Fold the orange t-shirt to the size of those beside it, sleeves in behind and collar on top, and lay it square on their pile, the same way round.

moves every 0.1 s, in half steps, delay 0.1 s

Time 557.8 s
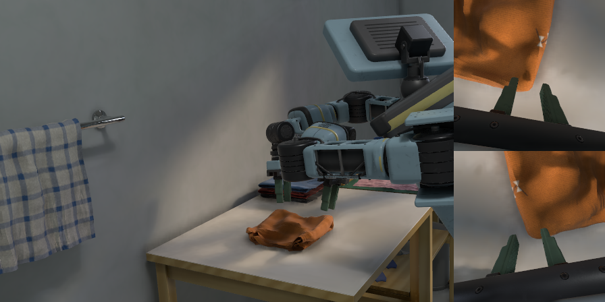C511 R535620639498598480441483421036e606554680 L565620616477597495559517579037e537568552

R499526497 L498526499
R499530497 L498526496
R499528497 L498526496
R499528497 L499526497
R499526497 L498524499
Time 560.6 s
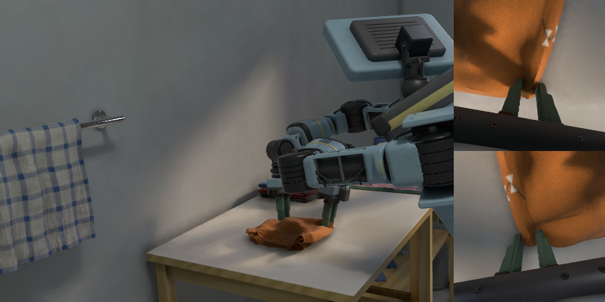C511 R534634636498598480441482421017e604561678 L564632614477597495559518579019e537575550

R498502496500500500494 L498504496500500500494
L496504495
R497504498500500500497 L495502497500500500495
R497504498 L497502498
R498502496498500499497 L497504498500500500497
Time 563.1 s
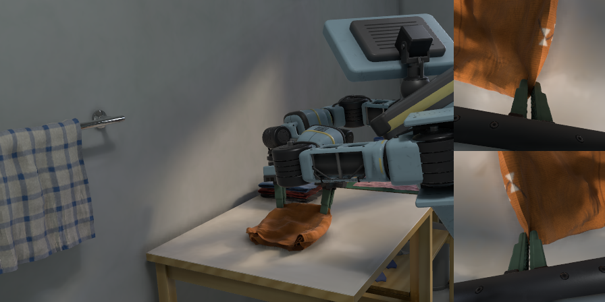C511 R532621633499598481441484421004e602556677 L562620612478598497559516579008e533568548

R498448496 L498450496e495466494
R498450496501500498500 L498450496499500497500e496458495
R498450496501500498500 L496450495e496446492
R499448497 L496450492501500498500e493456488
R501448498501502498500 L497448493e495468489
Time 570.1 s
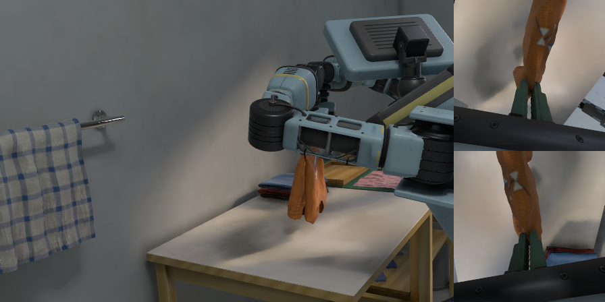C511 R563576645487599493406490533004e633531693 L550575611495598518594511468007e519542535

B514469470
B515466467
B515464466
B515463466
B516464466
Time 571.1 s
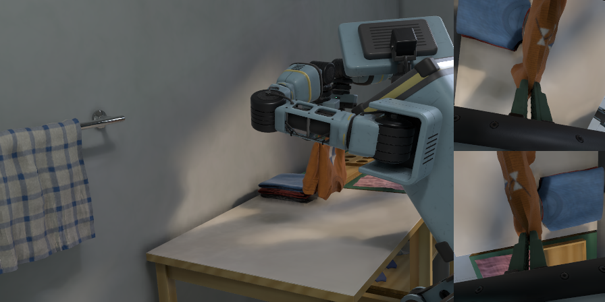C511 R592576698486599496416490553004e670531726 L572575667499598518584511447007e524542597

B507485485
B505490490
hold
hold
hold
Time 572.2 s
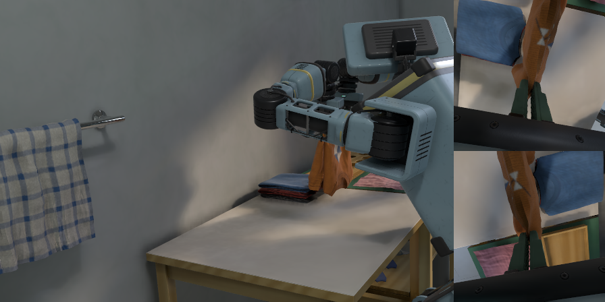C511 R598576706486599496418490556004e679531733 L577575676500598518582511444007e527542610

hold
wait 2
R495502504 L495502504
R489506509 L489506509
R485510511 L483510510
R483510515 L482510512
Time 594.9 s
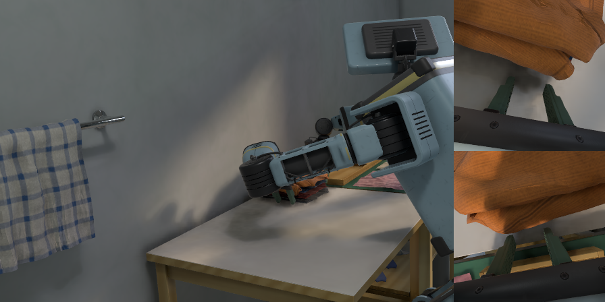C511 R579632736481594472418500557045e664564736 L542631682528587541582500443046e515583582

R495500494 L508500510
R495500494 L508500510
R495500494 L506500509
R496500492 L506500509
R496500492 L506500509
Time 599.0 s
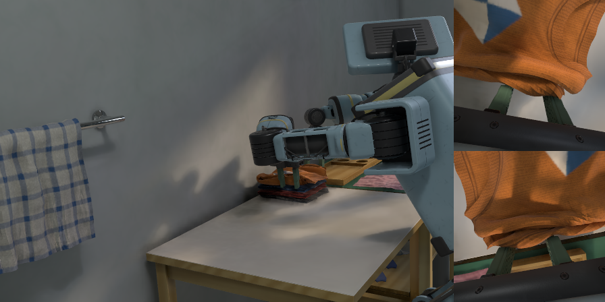C511 R575621729494599491418500557045e655554734 L547620689508599510582500443045e523569608

R496500495505500496500 L503498507493500507500
R496500495505500496500 L504500505494500505500
R498500496504500498500 L504500505495500504500
R498500496
hold
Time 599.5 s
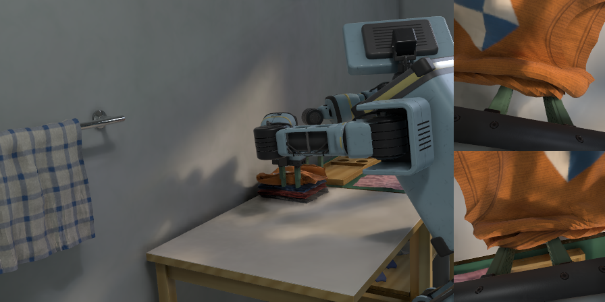C511 R574621728497600496418500557045e651551733 L548620691503600504582500443045e526566613

hold
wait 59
R502500504 L498500496501500498500
R504500508499500502500 L496500492
R506498509 L494500491504500498500
R508498510496500502500 L492498490504500498500
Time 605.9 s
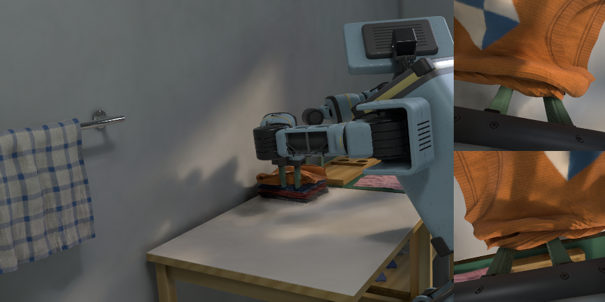C511 R574621728496600495418500557045e652552733 L548620690504600505582500443045e525566612

R508498510496500502500 L492498490505500496500
R508498513496500502500 L492498490505500496500
R507496512496500502500 L493498488505500496500
R508496513495500504500 L492496487505500496500
R509494511495500504500 L492494487505500496500
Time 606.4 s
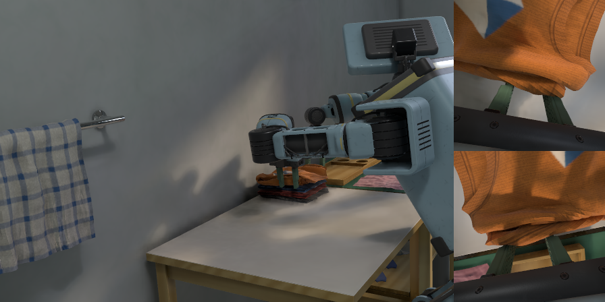C511 R576620732494599491418500557045e656553734 L545619687507599510582500443045e521567605

R508490513495500504500 L492492490505500496500
R505482513495500504500 L491486492506500495500
R505476513495500504500 L488480492506500495500
R504470512495500504500 L490474493508500496500
R501468513493500503500 L491468496508500496500
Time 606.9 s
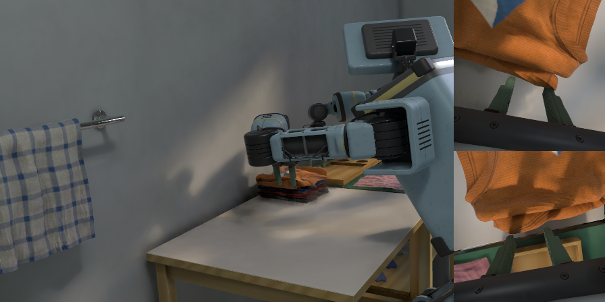C511 R578617735491599487418500557045e659552735 L543617684511598515582500443045e519567601

R499468512495500504500 L490468500506500495500
R495468507495500504500e503486499 L492470502505500496500
R495468507496500502500e499484497 L493470503e498482499
R495470504496500502500e496486499 L493470503501500498500
R492470504496500502500 L493470507
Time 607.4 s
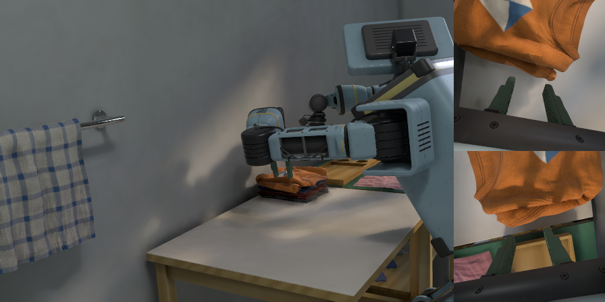C511 R577607738487598482418500557045e660549735 L541607684514597520582500443045e517563597

R492474504496500502500 L494476505
R492472504 L493472507
R495474504499500502500 L492472504503500499500
R493476503499500502500 L493476503
R493480503497500501500 L493480503
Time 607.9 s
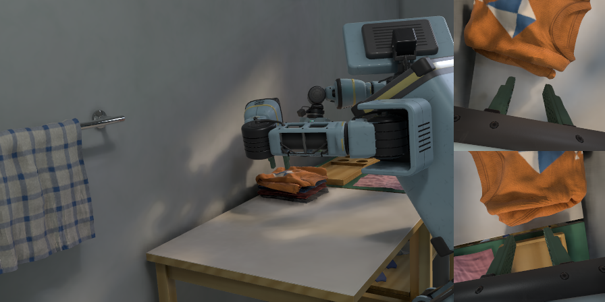C511 R576601739486597480418500557045e659547735 L539601686515597521582500443045e517561598

hold
hold
R500500500 L500500500
hold
hold
R497498493500506500500 L499502497501500498500
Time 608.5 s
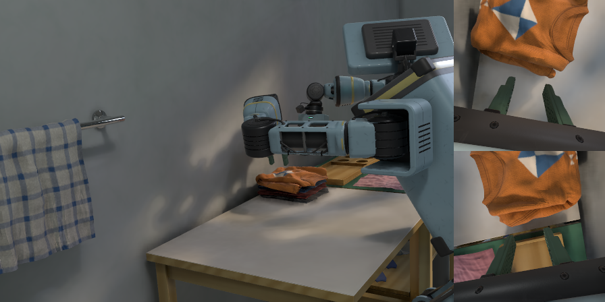C511 R575598739486597479418500557045e658547734 L538598686515597521582500443045e517560599

R496494485501512498500 L497504493504500498500
R496492478501516496500 L497506491505500496500
R494494474499520494500 L498508489505500496500
R492496473499522494500 L499510487505500496500
R492494473502522494500 L497508486505500496500
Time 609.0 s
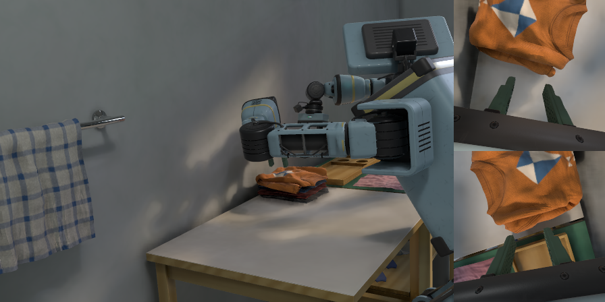C511 R573597734486597481426503568045e658545734 L538599684517595525582500443045e516562595

R492492470500524493500e490480493 L496510488506500495500
R489494466500526493500 L497512486508500496500
R489496466500526493500 L497512486509500494500
R489496466500526493500 L497512486509500494500
R488494465500528493500 L496514488509500494500
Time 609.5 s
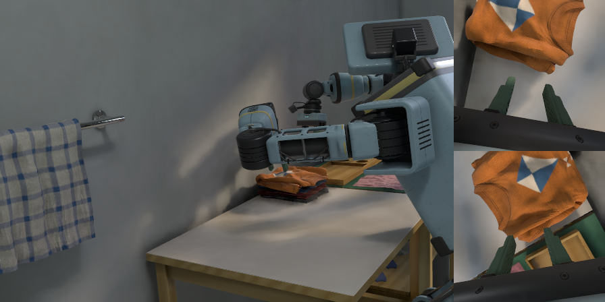C511 R571595726488598484444506583045e655541732 L537602680522592531582500443045e513566588

R486496464500530493500 L498514489508500496500
R486498464500532493500 L498514489507500493500
R485498465500532493500 L500514490507500493500
R484498467498530492500e474482485 L500518490509500494500e495512472
R484500467498530492500 L500518493509500494500
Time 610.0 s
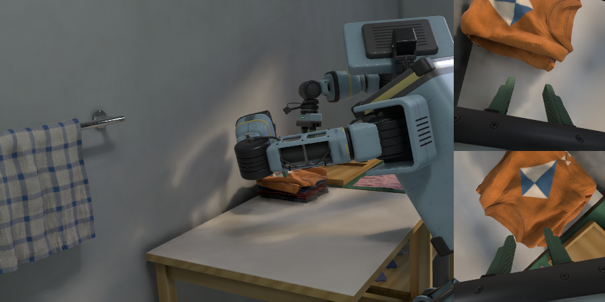C511 R567594716490599488471509595045e650538730 L536606677527588538582500443045e512571581

R484500467502532494500 L501518496509500494500
R481502468503534495500 L502516497506500495500
R481504468503532495500 L501518496505500496500
R482506470502532494500 L501520496505500496500
R482506470502532494500 L501520496505500496500
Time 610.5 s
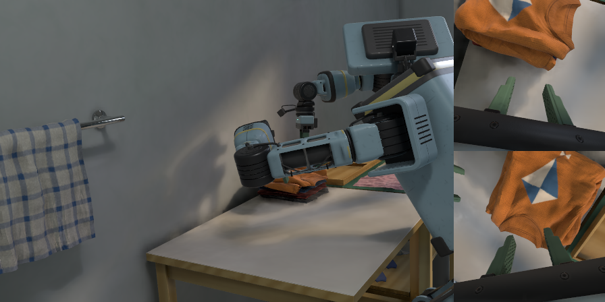C511 R562595707493599492500508600045e643534725 L536611676531585544582500443045e511574575

R482508470503530495500e473486479 L502520497505500496500
R483508471503530495500e473488479 L502518497507500497500
R485510473502528497497e475490480 L502520497507500497500
R485512475502528497500 L499520497505500496500
R484512477502526497500 L499518497505500496500
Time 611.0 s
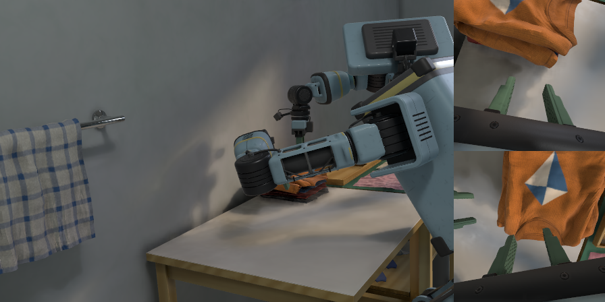C511 R558598699496600497531505595042e634531719 L537617675534581549582500443045e512579571

R484512477503524495500 L499516497505500496500
R486512478503524495500 L501518498505500496500
R488510479502522497500 L500516500
R490510483501520498500 L500514500504500498500
R490510486501518498500 L500514500
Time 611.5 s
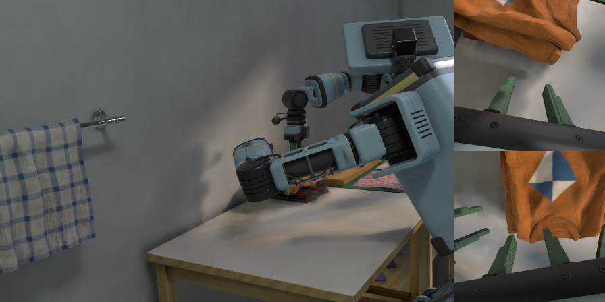C511 R554600694499600499549501587042e629532715 L537621675536578552582500443045e513582569

R492510487501514498500 L500512500502500497500
R494506491501508498500 L500506500
hold
hold
hold
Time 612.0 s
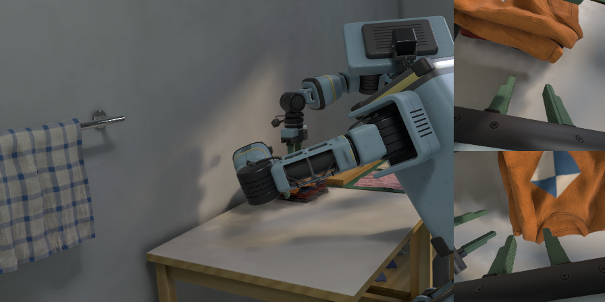C511 R553602692500600500557500582042e626532713 L537623675537577553582500443045e513584568

R498508499
R498518499500500500503
R498526496
R498528496e492508497
R498530496e494510498
R498530496e492510497
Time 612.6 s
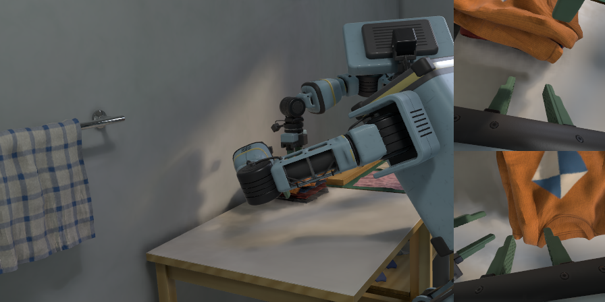C511 R552607691500600500557500582045e624534712 L537623675537577553582500443045e513584568

R498528499
R500524500 L500500500
R500522500
R500520500
R500516500
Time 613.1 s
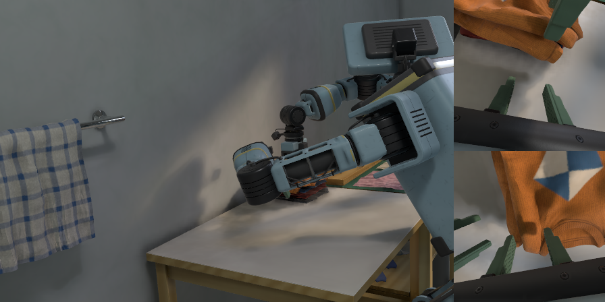C511 R552614691500600500557500582045e623538712 L537623675537577553582500443045e513584568

R500512500
R500506500
hold
R500500500500500500494
hold
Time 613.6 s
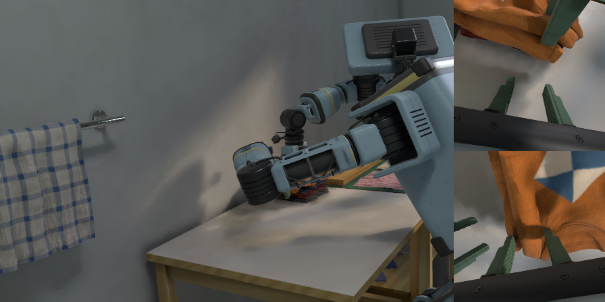C511 R552616691500600500557500582043e623539713 L537623675537577553582500443045e513584568

R500500500500500500497
hold
R500500500500500500494
hold
R500500500500500500496
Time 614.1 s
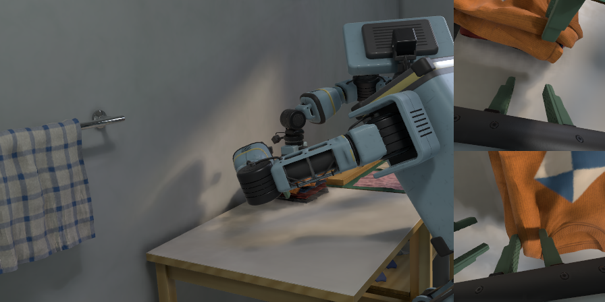C511 R552616691500600500557500582030e623539713 L537623675537577553582500443045e513584568

hold
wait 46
R500500500500500500494
hold
R500500500500500500494
R500500500500500500496
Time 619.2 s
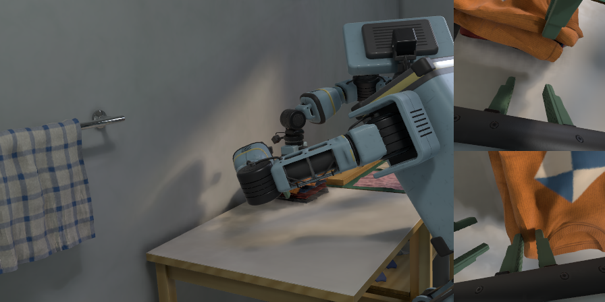C511 R552616691500600500557500582020e623539713 L537623675537577553582500443045e513584568

hold
hold
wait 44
R500500500500500500494
hold
R500500500500500500495
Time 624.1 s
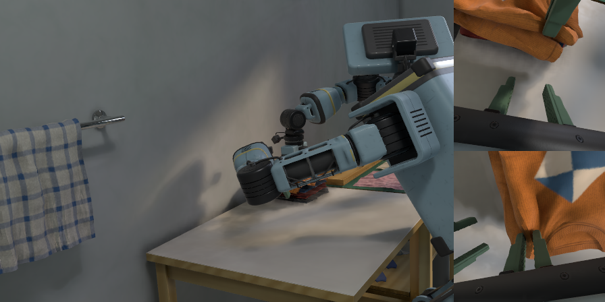C511 R552616691500600500557500582010e623539713 L537623675537577553582500443045e513584568

hold
R500500500500500500497
hold
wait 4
R500496500497500501500 L502500501
R500492500496500502500 L502502501
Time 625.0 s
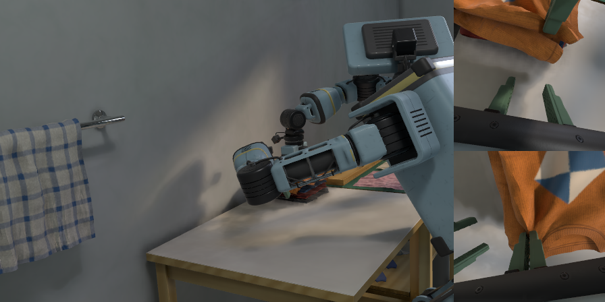C511 R552616691500600500557500582004e623539713 L537623675537577553582500443045e513584568

R501488503495500504500 L502502501
R501486503492500504500 L501502503499500502500
R502484504491500506500 L502502504
R503484502491500506500 L502502504
R502484504491500506500 L503504502
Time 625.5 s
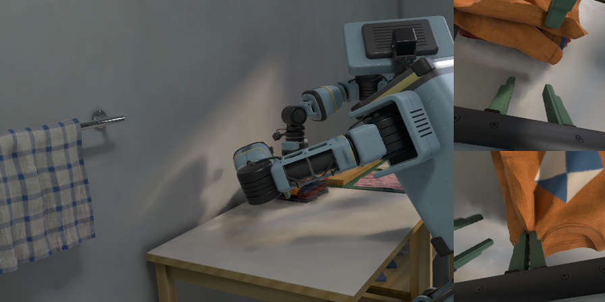C511 R552613691496600494556507582004e627539716 L537623675536577552582500443045e513584569

R502484504491500506500 L503504502
R505484506491500506500 L502504504499500502500
R505482506491500506500 L502502504
R504482508489500509500 L502502504
R504484508486500510500 L503502502
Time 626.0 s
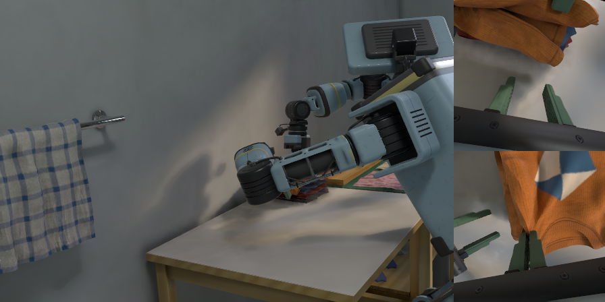C511 R553608693490598486556518581004e633539721 L538624676536578552582500443045e513584570

R506484509486500510500e528502519 L502504504497500501500
R506484509486500510500 L502504504
R507486512486500510500 L502502504
R507488512487500508500 L503502502
R507488512488500507500 L502502504
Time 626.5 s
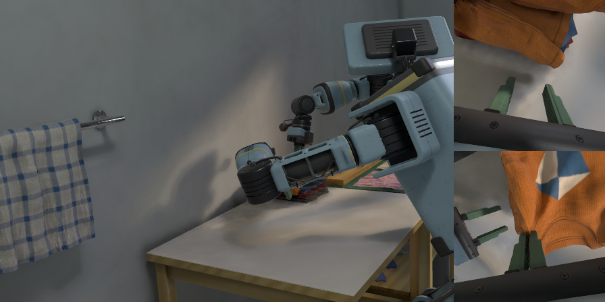C511 R555605695482595474554531578004e639540725 L539625677536578551582500443045e513585571

R505488511490500508500
R506492509491500506500 L502502501499500502500
R504494508492500504500 L502502501
R502496504
R502498501499500502500
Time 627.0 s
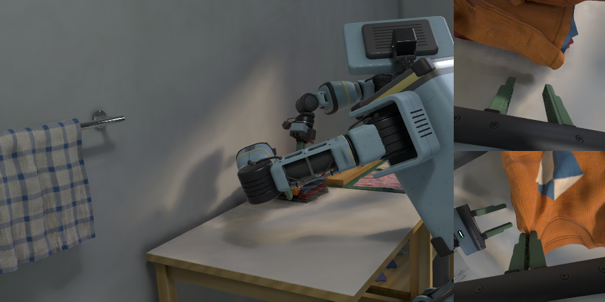C511 R556602698477591466552541575003e645543729 L539625678535579551582500443045e514585572

hold
hold
hold
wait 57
L499502502499500502503
L501506503496500502500
